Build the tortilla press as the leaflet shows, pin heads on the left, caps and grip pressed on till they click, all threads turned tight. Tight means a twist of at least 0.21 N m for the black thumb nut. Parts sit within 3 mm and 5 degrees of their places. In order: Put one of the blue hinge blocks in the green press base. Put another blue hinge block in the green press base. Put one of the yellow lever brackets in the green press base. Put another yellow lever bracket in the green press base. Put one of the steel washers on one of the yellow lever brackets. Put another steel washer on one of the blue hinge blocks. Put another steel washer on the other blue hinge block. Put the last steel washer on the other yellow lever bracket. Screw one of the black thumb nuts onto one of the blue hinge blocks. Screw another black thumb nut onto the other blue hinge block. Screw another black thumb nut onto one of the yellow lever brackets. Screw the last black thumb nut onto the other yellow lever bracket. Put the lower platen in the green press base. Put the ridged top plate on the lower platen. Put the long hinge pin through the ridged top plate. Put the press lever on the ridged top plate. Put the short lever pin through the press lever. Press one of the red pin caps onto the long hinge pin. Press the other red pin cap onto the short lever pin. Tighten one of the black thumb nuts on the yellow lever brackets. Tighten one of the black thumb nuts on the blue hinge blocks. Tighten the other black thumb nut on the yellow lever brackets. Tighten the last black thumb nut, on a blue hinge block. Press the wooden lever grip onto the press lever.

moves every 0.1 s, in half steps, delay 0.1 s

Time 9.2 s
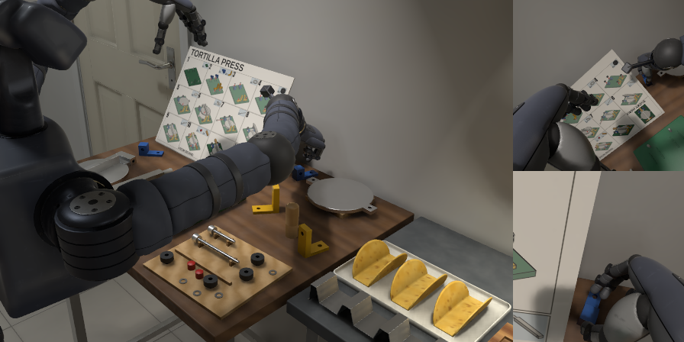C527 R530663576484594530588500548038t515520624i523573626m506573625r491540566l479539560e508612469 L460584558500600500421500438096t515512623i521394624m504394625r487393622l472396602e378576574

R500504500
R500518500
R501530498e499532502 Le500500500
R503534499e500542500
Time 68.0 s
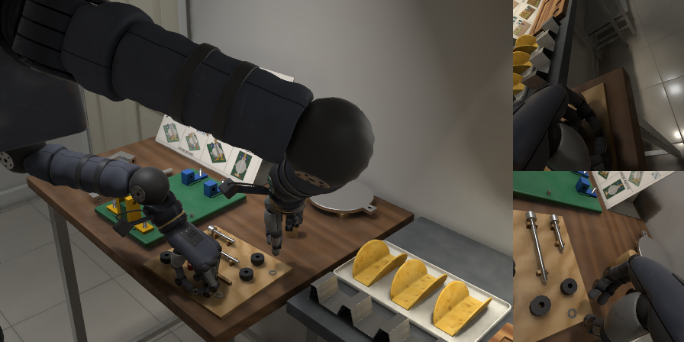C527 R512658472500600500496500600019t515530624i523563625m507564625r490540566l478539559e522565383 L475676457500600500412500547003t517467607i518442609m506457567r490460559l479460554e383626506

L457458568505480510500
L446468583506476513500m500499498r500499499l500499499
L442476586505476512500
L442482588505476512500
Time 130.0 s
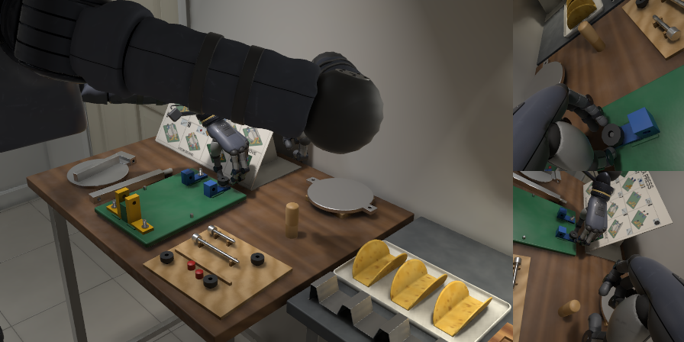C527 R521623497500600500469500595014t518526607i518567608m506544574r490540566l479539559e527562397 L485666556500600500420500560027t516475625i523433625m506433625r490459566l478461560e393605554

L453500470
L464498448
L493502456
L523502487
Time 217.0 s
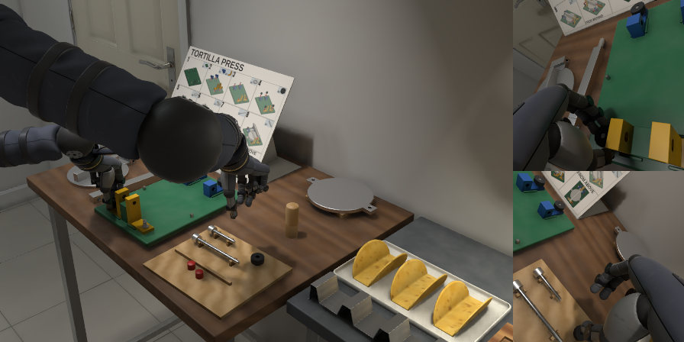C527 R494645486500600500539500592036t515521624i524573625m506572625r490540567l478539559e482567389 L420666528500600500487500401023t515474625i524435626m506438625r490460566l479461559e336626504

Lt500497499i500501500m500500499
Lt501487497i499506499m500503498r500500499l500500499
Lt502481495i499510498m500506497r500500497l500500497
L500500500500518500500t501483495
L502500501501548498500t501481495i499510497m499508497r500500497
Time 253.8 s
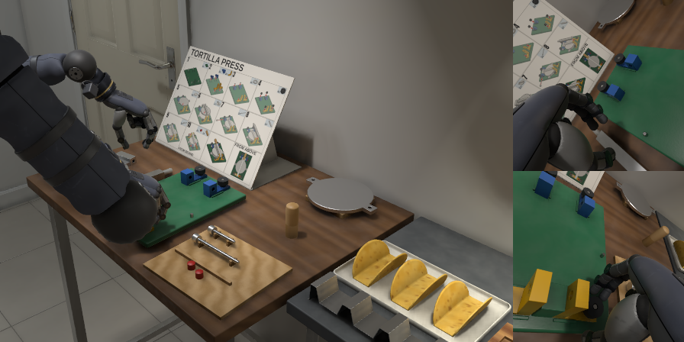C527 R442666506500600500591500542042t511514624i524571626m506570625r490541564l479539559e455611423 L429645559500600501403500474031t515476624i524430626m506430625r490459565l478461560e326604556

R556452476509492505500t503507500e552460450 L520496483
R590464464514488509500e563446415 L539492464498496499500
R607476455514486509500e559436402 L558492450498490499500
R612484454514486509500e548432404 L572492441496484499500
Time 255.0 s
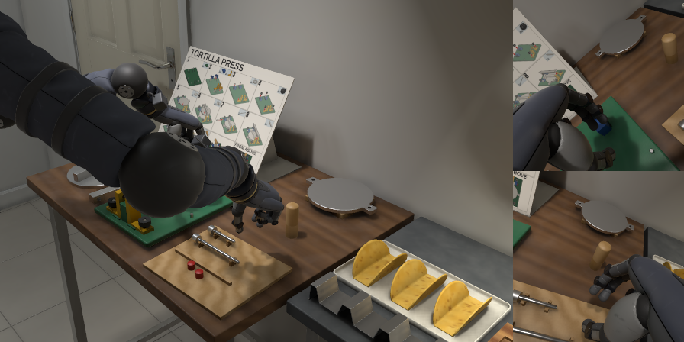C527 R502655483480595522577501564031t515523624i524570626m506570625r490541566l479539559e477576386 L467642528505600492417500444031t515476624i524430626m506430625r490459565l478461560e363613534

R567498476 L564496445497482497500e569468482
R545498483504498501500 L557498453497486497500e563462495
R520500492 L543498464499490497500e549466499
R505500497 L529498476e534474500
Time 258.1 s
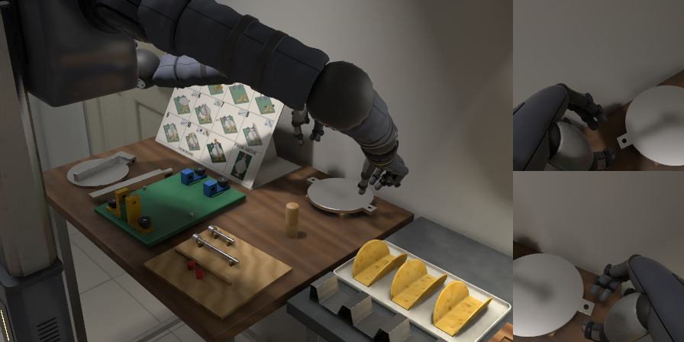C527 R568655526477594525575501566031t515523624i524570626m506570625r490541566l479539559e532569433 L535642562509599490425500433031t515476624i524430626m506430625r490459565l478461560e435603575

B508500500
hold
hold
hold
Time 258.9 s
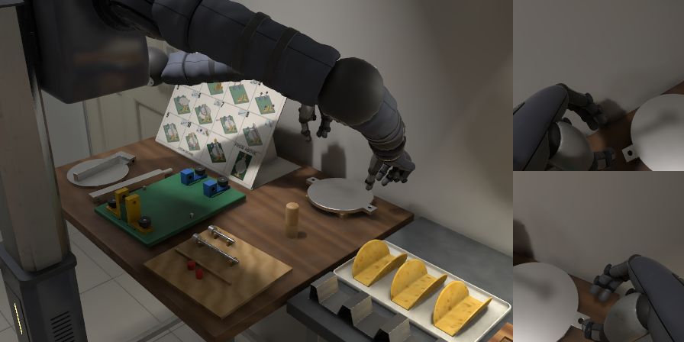C527 R571654529477594525575500566031t515523624i524570626m506570625r490541566l479539559e536569436 L539642565509599490425500433031t515476624i524430626m506430625r490459565l478461560e439603578

hold
Lt500501500i500499500
Lt499508502i498490502m499509494
Lt499521502i496477502m499522478
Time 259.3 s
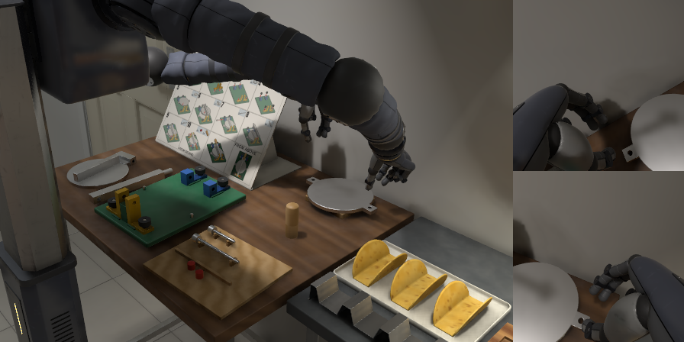C527 R571654528477594526575500566031t515523624i524570626m506570625r490541566l479539559e536569436 L538641565509599490425500433031t515476624i524430626m506430625r490459565l478461560e439603578

Lt500530500i493470499m499523463
Lt500528497i494475496m499516459
Lm501506471
Lm501502487
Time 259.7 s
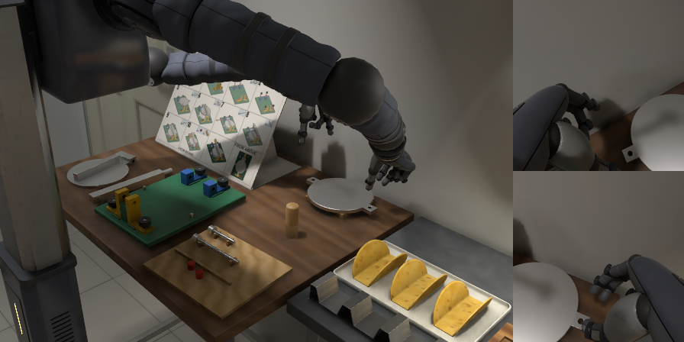C527 R571654528477594525575500566031t515523624i524570626m506570625r490541566l479539559e536569436 L539642565509599490425500433062t515505625i518400626m505455589r490459565l478461560e439603578

Li498499499m501500495
hold
Rt500499500i499502500
Rt500492502i498510502m499493496 Li500499500
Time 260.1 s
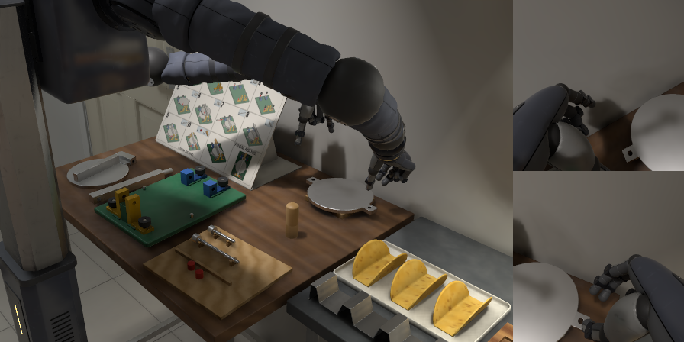C527 R571654528477594525575500566031t515523624i524570626m506570625r490541566l479539559e536569436 L539642565509599490425500433071t515512623i515395624m506456575r490459565l478461560e439603578

Rt500479502i496523502m499478478
Rt500470499i494528499m499477463
Rt501473497i497525496m499483460
hold
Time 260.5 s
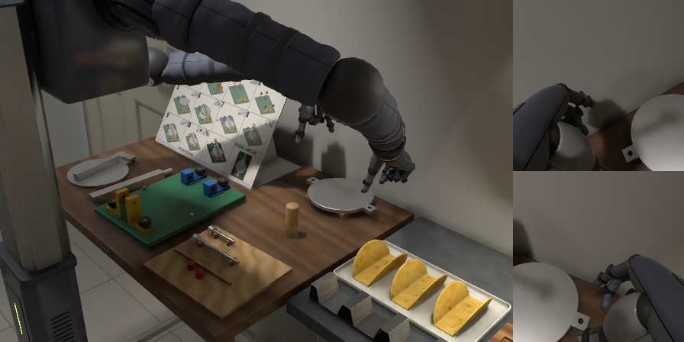C527 R571654528477594525575500566050t514505626i521590628m506550604r490541566l479539559e536569436 L539641565509599490425500433072t515513623i515394624m506456574r490459565l478461560e439603578

Ri498507498
Ri496502499m501499494
Rm501500495
hold
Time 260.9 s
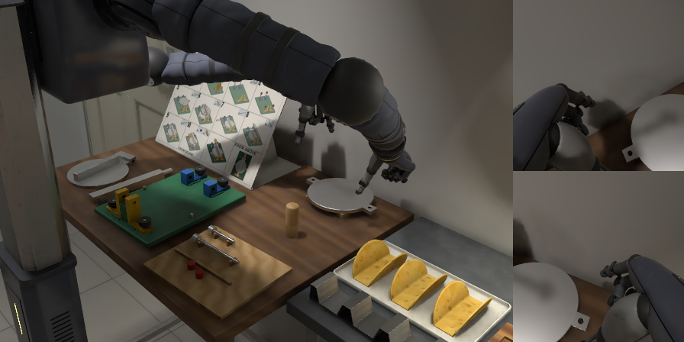C527 R571654528477594525575500566071t515488623i517606624m506543578r490541566l479539559e536569436 L539642565509599490425500433072t515513623i515394624m506456574r490459565l478461560e439603578

R498508499t499507501i499492502 L498520499t501492502i500508502e499498508
R496520501t500511501i500488502 L496558499t501488502i500512502e498492520
R493530502t500513501i500488501 L496586501t501488501i500511501e501486523
R495534503t500512500i500494499 L496594501t500489500i500512500e506484519
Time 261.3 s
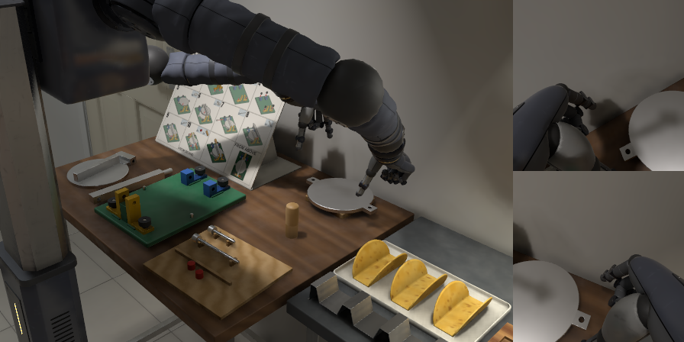C527 R570656528477594526575500566061t515494624i515597626m507543574r490541566l479539559e536571437 L538647564509599490425500434062t515506625i515402626m506456574r490459565l478461560e438603580

R498526499t500512500 L497572501t500490500i500511500e509486511
R498512499t500512500i500493499 L497534501t499489500i499512500
R501502498t500513500i500489500 Lt500488500i500511500
Rt500511500i500489500 L499498497t500490500i500511500
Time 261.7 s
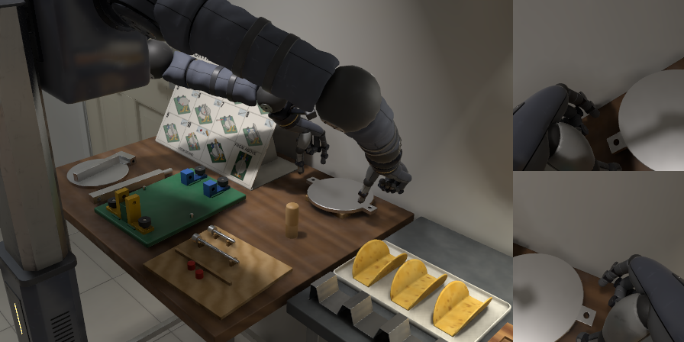C527 R570662529477594525575500566042t515509624i515589625m507543574r490541566l479539559e535573439 L538662565509599490425500433041t515493625i515416626m506456574r490459565l478461560e440600583

Ri500489500 Lt500491500i500505500
Rt500502500i500496500 Lt500502500
Rt501513498i502486498m500500497r500500498l500500498 Lt500493499i501510498m500500499r500500499l500500499
Rt500501499i500496499m499500500r500499500l501500500 Lt500498500i500502500m499500500r500500501l501500500
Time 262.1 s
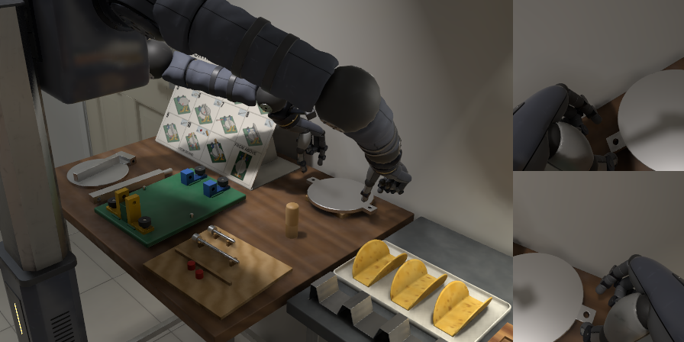C527 R570662529477594525575500566025t515520625i515576626m507543574r490541566l479539559e535573439 L538662565509599490425500433027t515482625i515425626m506456574r490459565l478461560e440600582

Rt501512497i501485497m500500498r500500498l500500499 Lt501491499i501509499m500500499r500501500
Rt499494501i499505501m500500502r500500501l500500501 Lt500499500i500496501m500500501r500500501
Ri499505501
Li499495500
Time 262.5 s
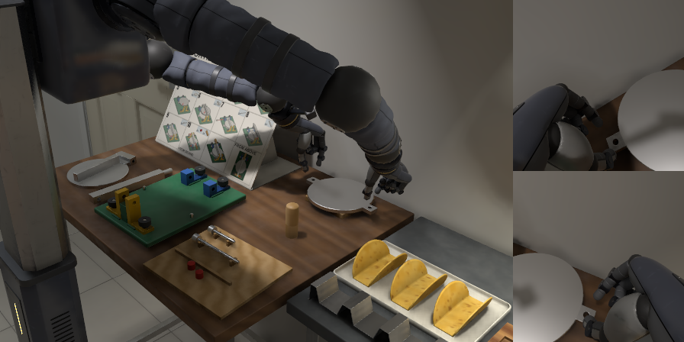C527 R570662529477594525575500566011t516528623i516565624m506543573r490540565l479539559e535573439 L538661565509599490425500433018t516477624i516432625m506456574r490460566l479461559e440600582

hold
hold
R500520500 L500520500t500501500e502494501
R500540500501500498500 L500540500e509490499
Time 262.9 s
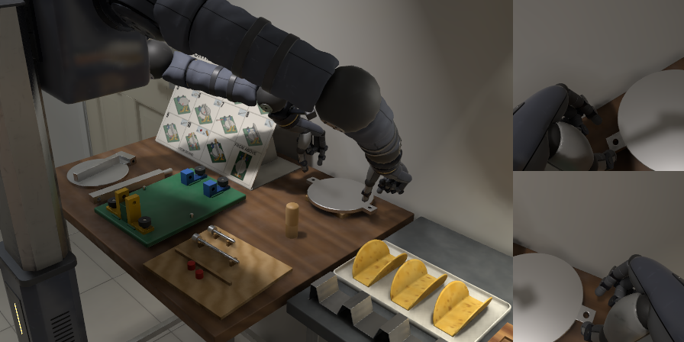C527 R570662529477594525575500566023t515520624i515573625m506543575r490540566l478539559e535573439 L538662565509599490425500433022t515479624i515427625m506456575r490460566l479461559e440600582

R499548502 L501548503e513490494
R501544503 L501542503499500497500e512492495
R500528500 L500526500
L498508499500500500500
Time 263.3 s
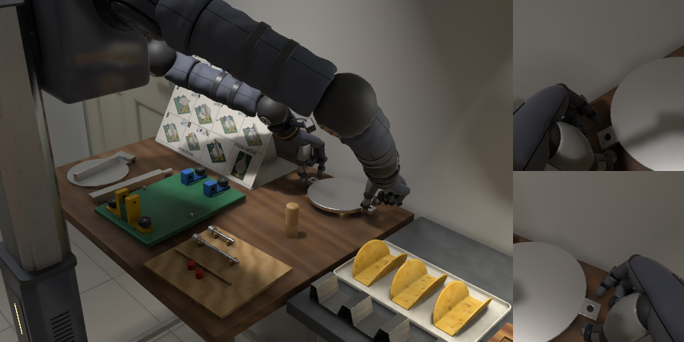C527 R570671529478594526575500566023t515520625i515573625m506543575r490540566l478539559e535577443 L538671565510599490425500434023t515480624i515427625m506456575r490460566l479461559e442598581

L498500499
hold
Rt500506500i500496500 Lt500496500i500503500
Lt500495500i500504500
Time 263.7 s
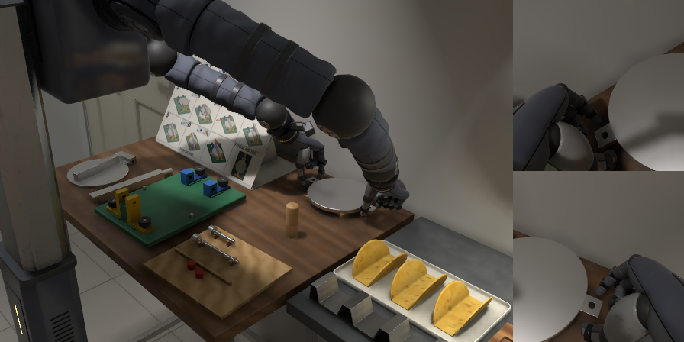C527 R570672529478594526575499566023t515520625i515573625m506543575r490540566l478539559e535578444 L538672565510599490425500434023t515480624i515427625m506456575r490460566l479461559e443598581

Rt500506500i500495500
Rt500505500i500495500 Lt500496500i500504500
Rt500505500i500495500 Lt500496500i500504500
Rt500505500i500495500 Lt500496500i500504500
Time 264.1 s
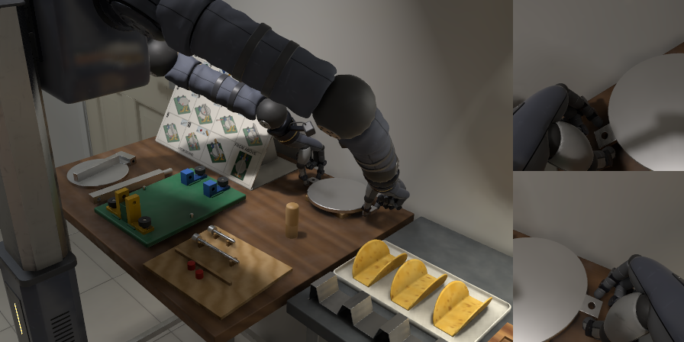C527 R570672529478594526575500566014t515527625i515568625m506543575r490540566l478539559e535578444 L538672565510599489425500434016t515475624i515430625m506456575r490460566l479461559e443598581

Rt500505500i500495500 Lt500496500i500504500
Rt501504499i501496499 Lt500496500i500504500
Rt501512496i502488496m500500497r500500498l500500498 Lt500501500i500504500
Rt502519493i503481493r500500497l501500497 Lt500496499i500503499m500500499
Rt502521493i503480493m500500497 Lt501488497i502511497m500500497r500500498l500500498
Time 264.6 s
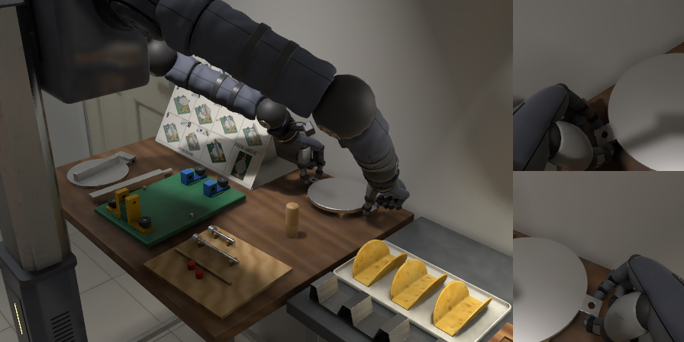C527 R570672529478594526575499566009t515530625i516565625m506543574r490540566l478539559e535578443 L538672565510599489425500434011t515471625i515435626m506456575r490460566l479461559e443598581

Rt502521493i503480493m500500497r500500497l501501497 Lt502479493i503517494r500500497
Rm500500497r500500497 Lt502478492i503519493m500500497l500500497
Rm500500497l500500498 Li503520493m500500497r500500497
R499492502m500500497r500500497l500500498 L500492500t501480493m500500497r500500497l501500498
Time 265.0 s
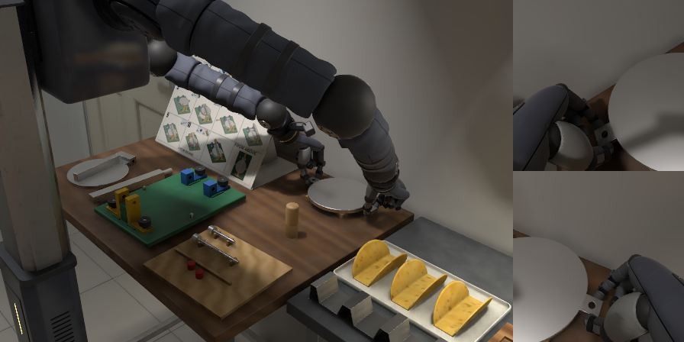C527 R570672529478594526575499566008t515531624i515564625m507544570r490540562l479540555e535578444 L538672565510599490425500434008t516469624i516436625m506456572r490460564l479461557e443598581

R500464500 L500464500m500500497l501500498
R500430500m500500497r500501497l500501498 L500430500m500500497r500500497l500500498
R500410500 L498410499
R498412499m500500497l500501498 L498412499m500500497r500500497l500500498e501474534
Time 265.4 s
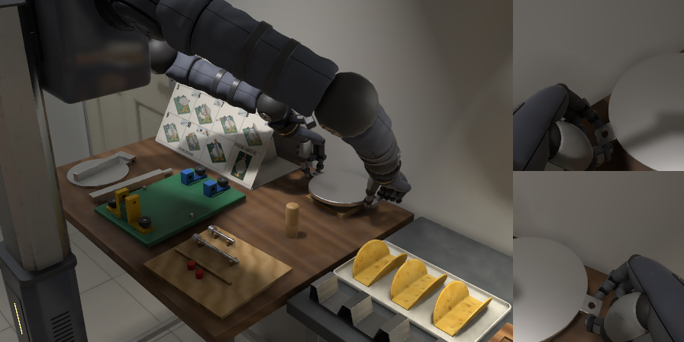C527 R570665529478594526575500566008t515531624i515564625m507544567r490540559l479540553e535575440 L538665565509599490425500433008t516469624i516436625m506456568r491460560l479460555e442597584

R498430499r499501498 L498430499e504476527
R497450501 L500452500t502480493m500500497r499499498l500499498e503482518
R500474500m500501499r499501499l500501499 L500476500
L500490500
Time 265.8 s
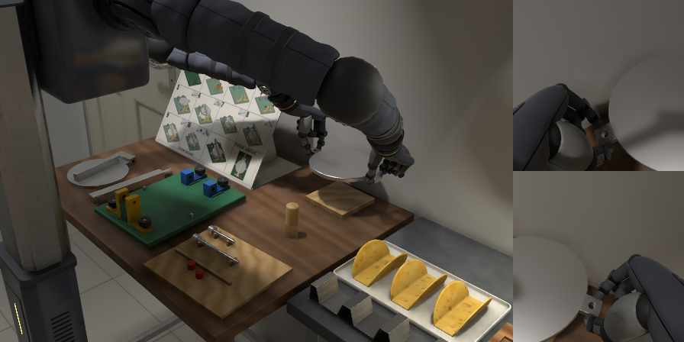C527 R570650529478594526575499566008t515531624i515564625m507544564r490542556l478541551e535568434 L538650565510599490425500433008t516469624i516436625m506456565r490460558l479460553e442592590

Lm500499499r500499499l500499499
hold
hold
Lr500498499l500499499
R497498501
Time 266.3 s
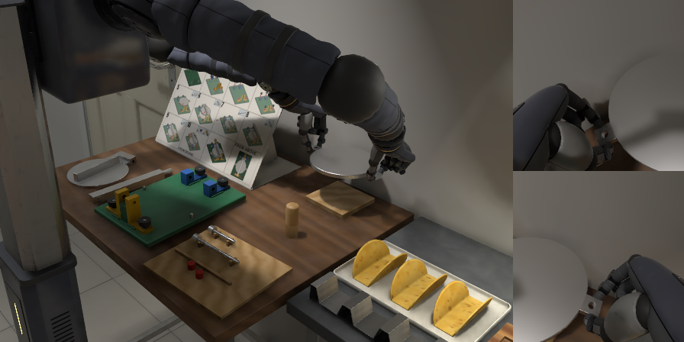C527 R570649529478594526575500566009t515531624i515564625m507545563r490542556l478542551e535568434 L538649565510599490425500433008t516469624i516436625m506455563r490458556l478459551e443592590

hold
hold
B499500500
B493500500
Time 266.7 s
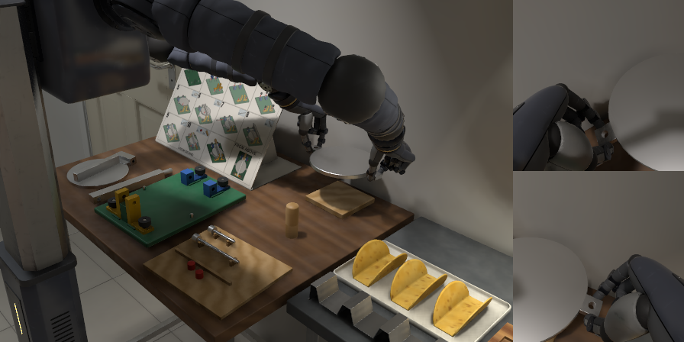C527 R570649529478594526575500566009t515531624i515564625m507545563r490542556l478542551e535568434 L538649565509599490425500433008t516469624i516436625m506455563r490457556l478458551e443592590

B480500500
B466500500
B454500500
B445500500
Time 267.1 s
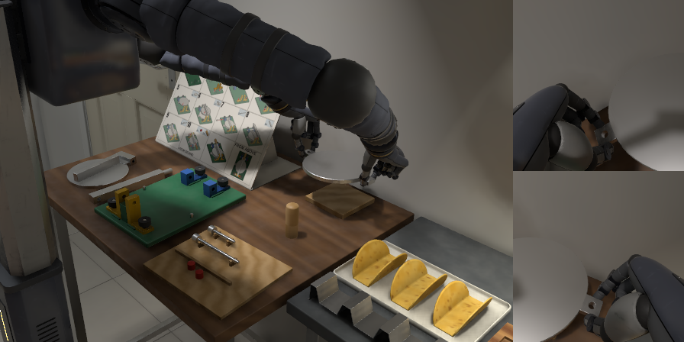C527 R564650523477594525575500566009t515531624i515564625m507545563r490542556l478542551e530568429 L532650559509599489425499433008t516469624i516436625m506455563r490457556l478458551e437592585

B440500500
B438500500
B440500500
B446500500
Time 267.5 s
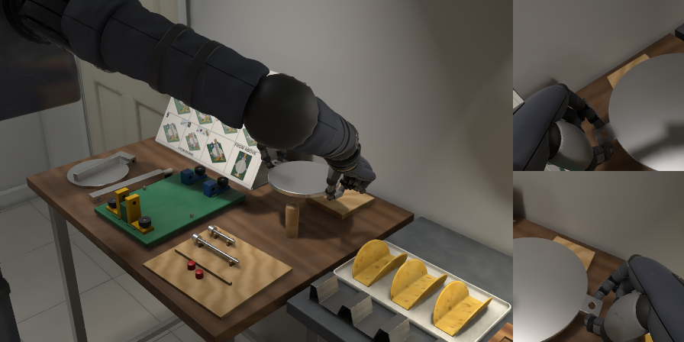C527 R543649504478594526575499566009t515531624i515564625m507545563r490542556l478542551e511568412 L511649540510599490425500433008t516469624i516436625m506455563r490457556l478458551e418592568

B456500500
B467500500
B480500500
hold
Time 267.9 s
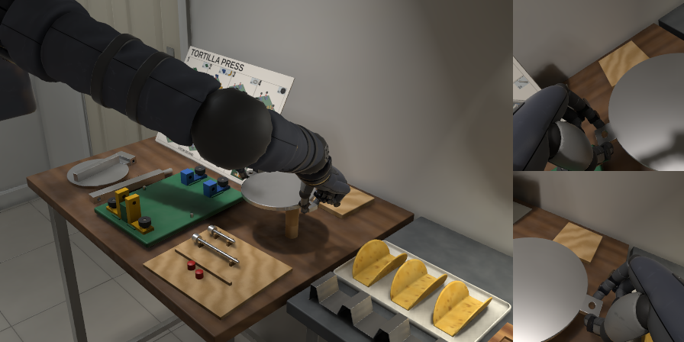C527 R530649492478594526575499566009t515531624i515564625m507545563r490542556l478542551e496568399 L497649528510599490425501433008t516469624i516436625m506455563r490457556l478458551e403592555

R504502506
hold
hold
hold
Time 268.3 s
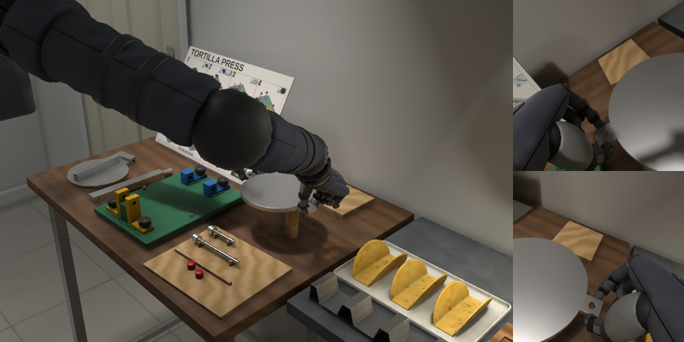C527 R530650493478594526575500566009t515531624i515564625m507545563r490542556l478542551e495568398 L498650529509599489425500433008t516469624i516436625m506455563r490457556l478458551e402592554

hold
hold
hold
Lt503480494
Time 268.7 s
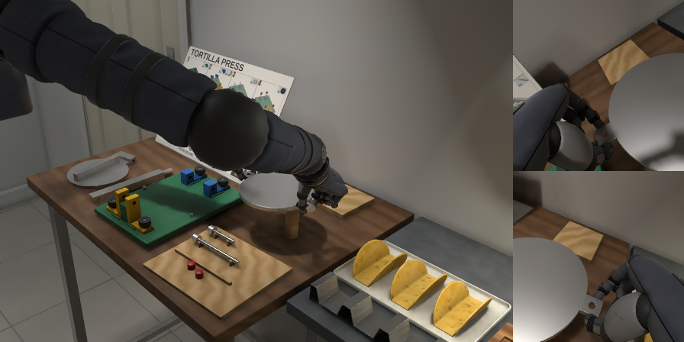C527 R529649492478594526575499566009t515531624i515564625m507545563r490542556l478542551e495568398 L497649528510599490425500434008t516469624i516436625m506455563r490457556l478458551e402592554

hold
R491492501 L491492501
R472482508 L472482508
R450476519 L450476519
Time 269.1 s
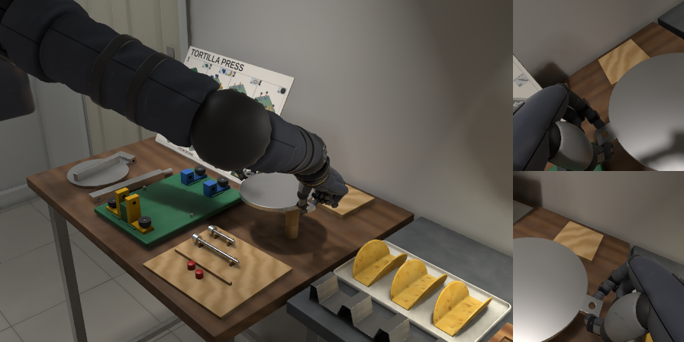C527 R529649493478594526575500566009t515531624i515564625m507545563r490542556l478542551e495568398 L497649529509599490425500434008t516469624i516436625m506455563r490457556l478458551e402592555

R431476530500498500500 L430478528
R419482537 L415484533500498500500e435506557
R414490537500498500500 L411490534e430504555
R413496535500496500500 L412496532500498500500e425504549
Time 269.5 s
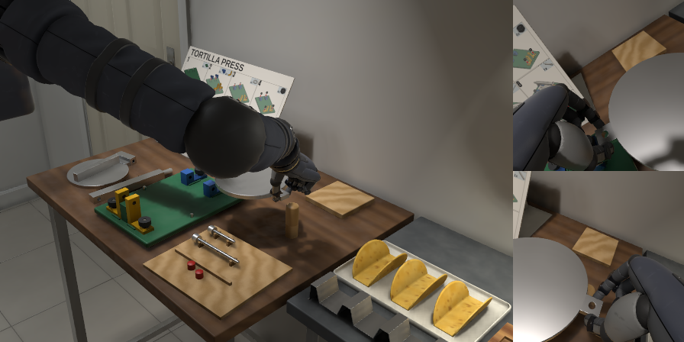C527 R514645499478594525574500567009t515531624i515564625m507545563r490542556l478542551e494570396 L482645535510599490426501433008t516469624i516436625m506455563r490457556l478458551e391593565

R415502535 L412504532500498500500e423502544
R415508535 L410510532499496502500e420502539
R415512535500496500500 L410512532e419500535
R417516536 L412518532e419498530
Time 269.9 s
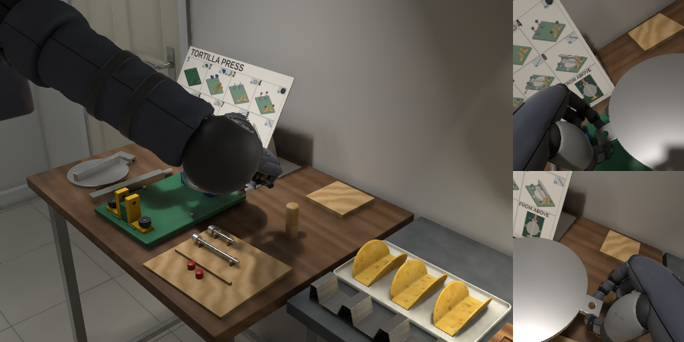C527 R496646507477594525573500568009t515531624i515564625m507545563r490542556l478542551e492577400 L463646542510599490427501431008t516469624i516436625m506455563r490457556l478458551e374594575

R417522536500496500500 L414524531500498500500e418494526
R420530533 L417530530500496500500e419494518
R423536530499498502500 L421536529e422494513
R430544528499496502500 L427544525499498502500e430496507
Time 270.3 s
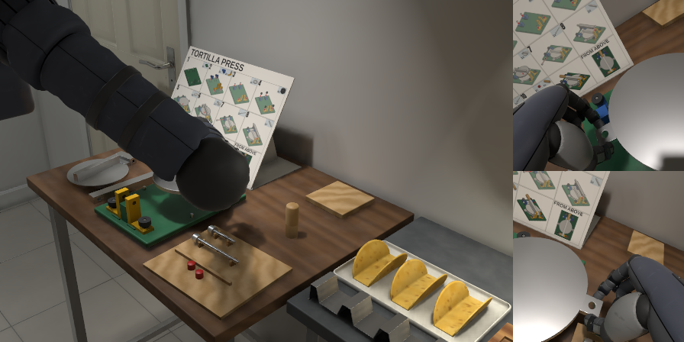C527 R479652514476594524571500570009t515531624i515564625m507545563r490542556l478542551e489587407 L445652549510599490429501430008t516469624i516436625m506455563r490457556l478458551e357593580

R444550524 L441550519e445500501
R461552517 L458552514500498500500e462506494
R479546508 L477546507e482510492
R491532501 L491532501e494508494
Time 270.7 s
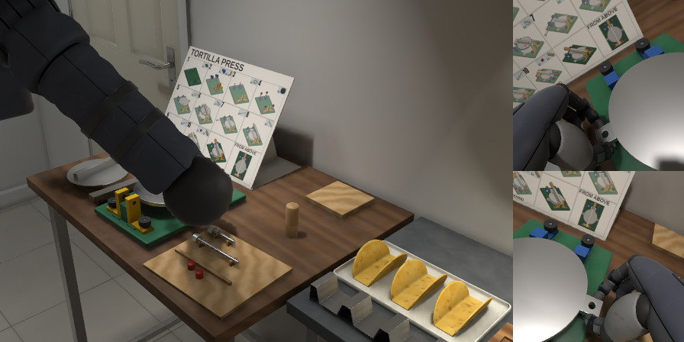C527 R468663519475594524570501571009t515531624i515564625m507545563r490542556l478542551e483597413 L433663553510599490430500429008t516469624i516436625m506455563r490457556l478458551e344593580

R496514499
hold
hold
hold
